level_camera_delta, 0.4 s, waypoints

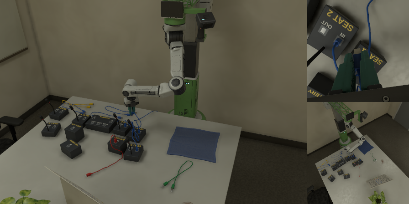R -188 1146 1779, -4 100 8, 92 0 38, 14. Base. Camera 1314, -2 51 86, 100 3 0

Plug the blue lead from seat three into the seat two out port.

R445507506471458480486 B500499500
